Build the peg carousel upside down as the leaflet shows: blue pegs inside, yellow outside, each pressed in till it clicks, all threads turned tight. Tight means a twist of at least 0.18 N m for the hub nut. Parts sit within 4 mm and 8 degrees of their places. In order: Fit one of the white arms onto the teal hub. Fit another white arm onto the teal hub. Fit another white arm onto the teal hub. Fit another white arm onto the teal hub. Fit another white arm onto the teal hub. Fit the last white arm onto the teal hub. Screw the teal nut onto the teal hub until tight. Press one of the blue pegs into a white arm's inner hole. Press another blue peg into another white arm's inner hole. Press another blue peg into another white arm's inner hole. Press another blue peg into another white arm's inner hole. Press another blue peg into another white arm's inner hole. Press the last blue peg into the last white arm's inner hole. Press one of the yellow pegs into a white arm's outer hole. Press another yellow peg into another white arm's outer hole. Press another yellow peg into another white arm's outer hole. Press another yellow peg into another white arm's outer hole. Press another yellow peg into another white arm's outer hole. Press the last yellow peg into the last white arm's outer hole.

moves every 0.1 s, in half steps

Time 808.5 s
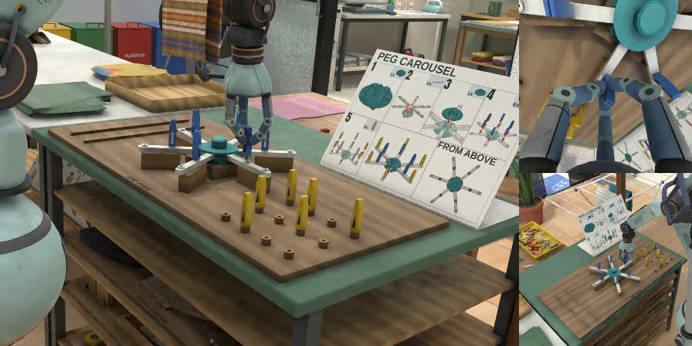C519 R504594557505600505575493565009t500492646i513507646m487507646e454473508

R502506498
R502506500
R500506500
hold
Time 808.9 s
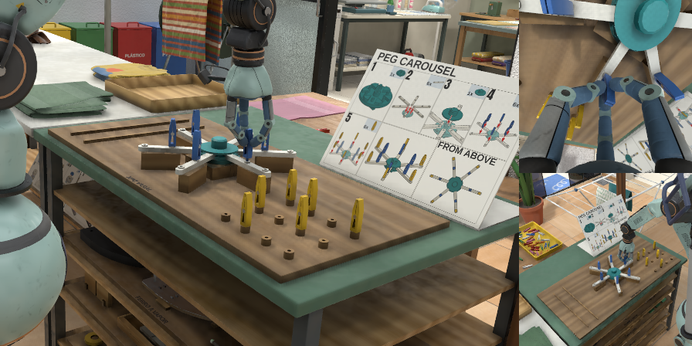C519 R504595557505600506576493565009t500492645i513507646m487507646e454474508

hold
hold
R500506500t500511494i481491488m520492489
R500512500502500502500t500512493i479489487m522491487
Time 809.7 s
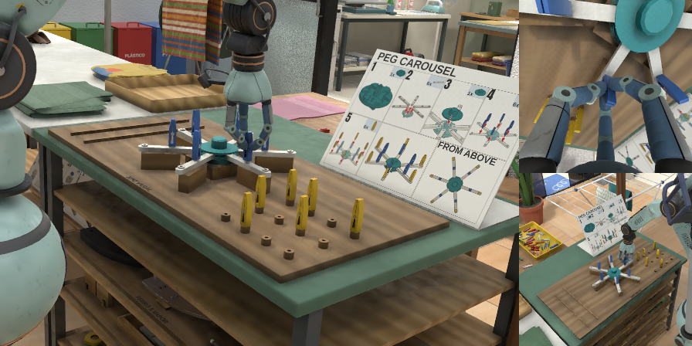C519 R504597557504600507576492565007t500494645i513506646m488507646e455474509

R500514500
hold
hold
R498504500
R498500500t500508496i483493491m516493492
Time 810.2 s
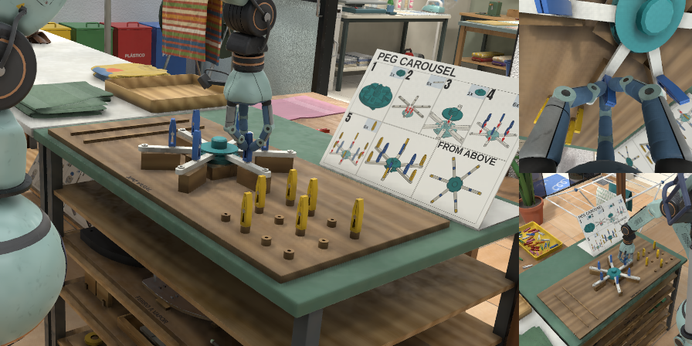C519 R504597557504600507576493565007t500493645i513506646m488507646e455475509

R500500500t500503499i494498498m506497498
Rt500499500i501500500m499500500
Rt500497500i502501500m498502500
Rt500495499i504502499m496502499
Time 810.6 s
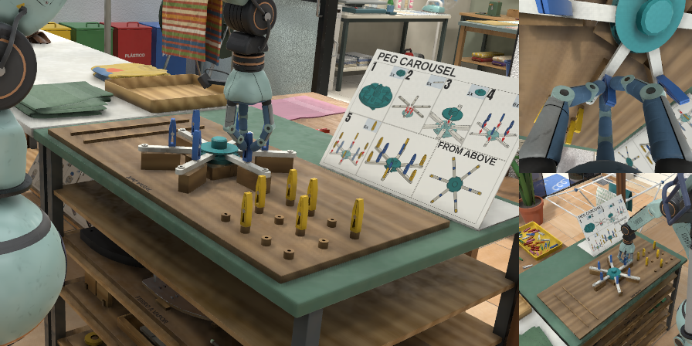C519 R504597557504600506576493565012t500491645i515507647m485508646e455475509

Rt500485500i508506499m491506499
Rt500487501i508506500m492505500
Ri503503501m497502501
Rt500497501
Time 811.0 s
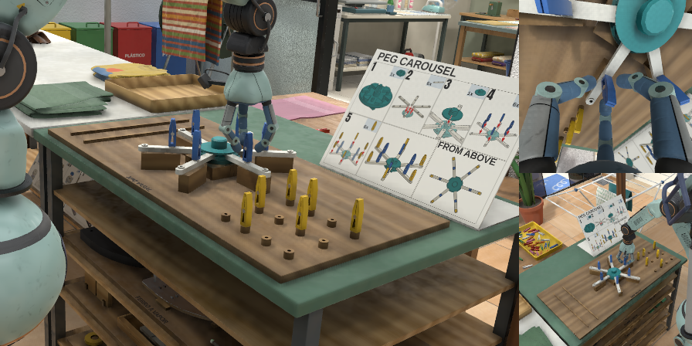C519 R504597557504600506576493565032t500477646i521512647m479512647e455475509

hold
R500496500
R500476500
R502456496
R517446480498500500500
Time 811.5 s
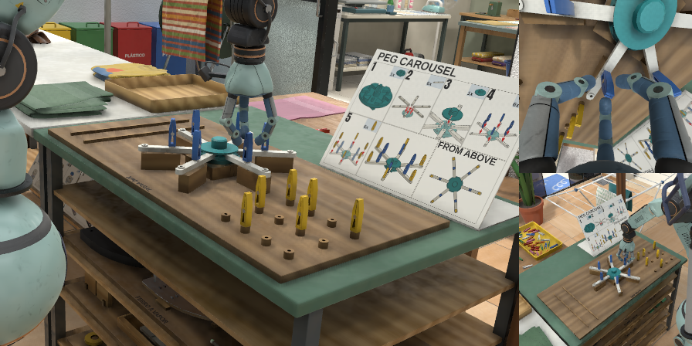C519 R504592557504600507576493565031t500477646i521512647m480512647e454472507

R537446461496500502500
R560474438496502504500
R576506422494504504500
R576526422492504504500
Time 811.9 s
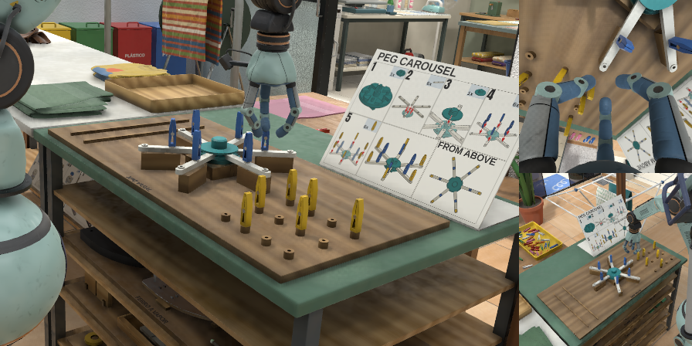C519 R516586544502600504577496564031t500477646i521512647m480512647e457472502

R566532434492502504500
R541538457
R519540480
R506526494
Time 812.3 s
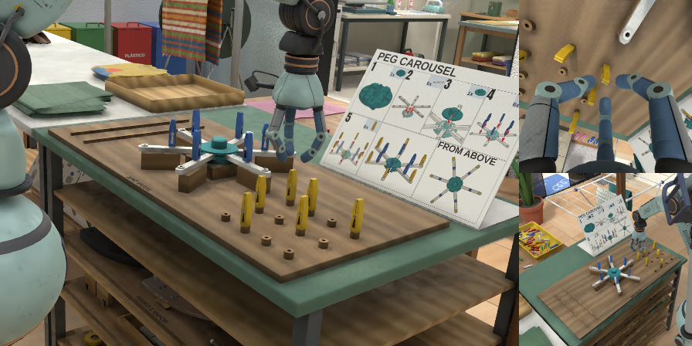C519 R526594534500600500577500564031t500477646i521512647m480512647e465477501

hold
hold
hold
R500522500500502500500
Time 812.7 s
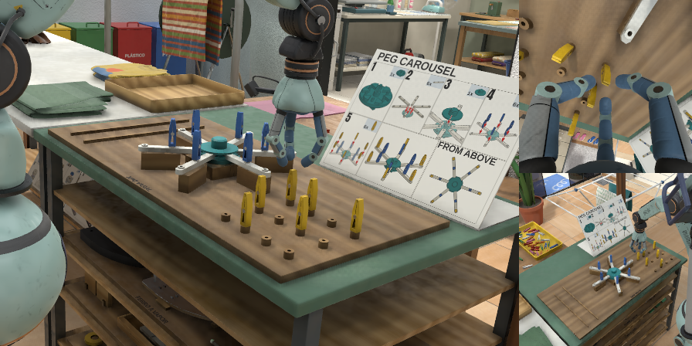C519 R526595534500600500577500564031t500477646i521512647m480512647e466478501

R502544498t500503500i497498500m503498500
R502552498t500503499i495497498m504497498
R500546500t500504500i496498500m504498500
R500526500t500504500i496498500m504498500
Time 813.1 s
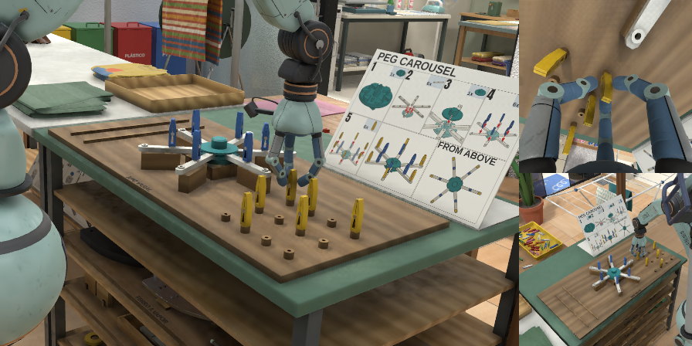C519 R526606534500600500578500563023t500480646i517509646m483510646e470482504

Rt500503501
R500500500t500504500i496498500m504498500
Rt500504500i496498500m504498500
Rt500505500i498499500m500500501
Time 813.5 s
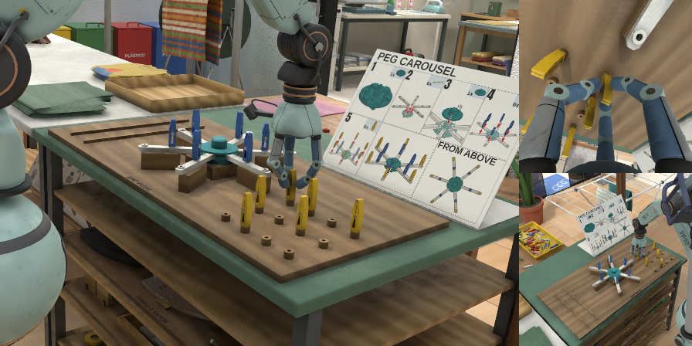C519 R526606534500600500578500563015t500485646i514508647m486508647e470483504

Rt500504500i500501500m500501500
Rt500505500
Rt500505500m500500499
Rt500501499i497498498m504498498
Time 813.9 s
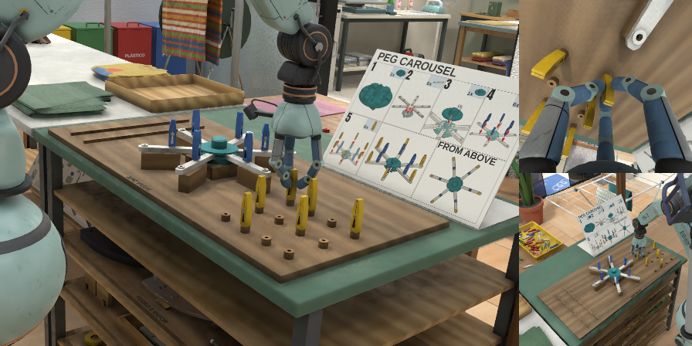C519 R526606534500600500578500563013t500491647i515509647m485509647e470482504

Rt500503498i491494496m509494496
Rt500505496i487492493m513492493
Rt500508496i486493493m513493493
Rm513495494
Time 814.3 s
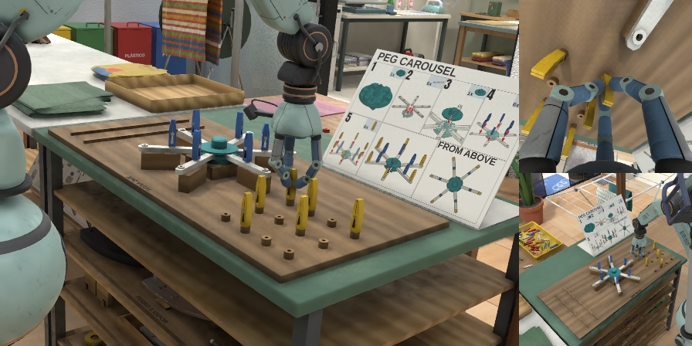C519 R526606534500600500578500563010t500491646i513506646m487506646e470483504

hold
hold
R500496500
R500478500
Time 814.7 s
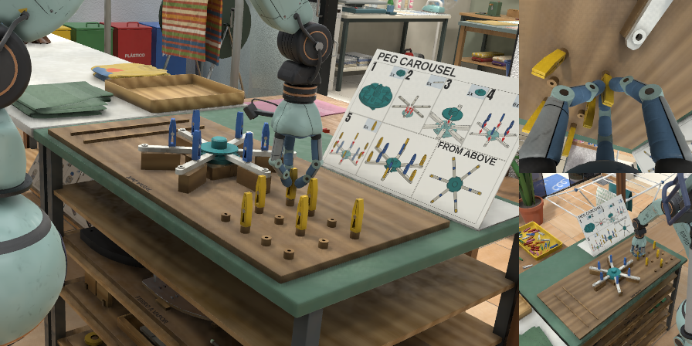C519 R526605534500600500578500563009t500491646i513507646m487507646e470482504

R500454500
R498424500
R496400502
R488390514498502500500
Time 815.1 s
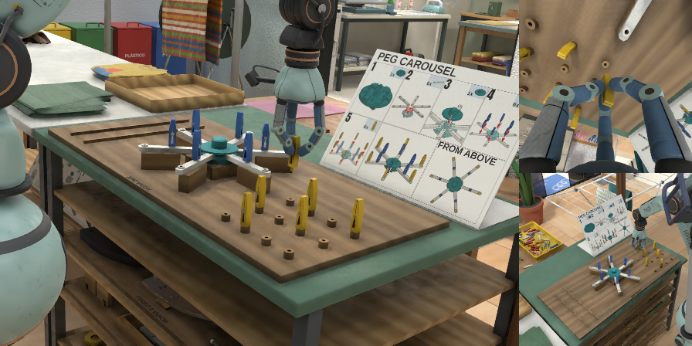C519 R526587534500600500578499563009t500491646i513507646m487507646e464476500

R473396531
R450434561500502502500i487495493m514496493
R432476586
R421496600500502500500
